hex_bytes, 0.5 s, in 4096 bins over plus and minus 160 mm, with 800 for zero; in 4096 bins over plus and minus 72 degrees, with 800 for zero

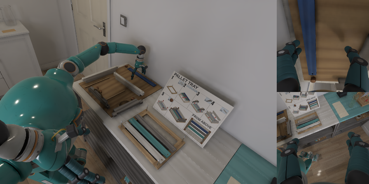R -86 425 220, 61 73 30, 39 6 -92, 126, tips 0 -75 146, 12 74 147, -12 74 147. L 80 819 1158, 0 100 0, -72 0 -70, 120, tips 0 69 146, 12 -68 146, -12 -67 147. Base. Camera 1683, 7 66 75, 99 -10 0

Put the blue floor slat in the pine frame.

80080080080080080000080080080080080080080080080080D7EC8D48008008000D0800800800800800800800800800800800800
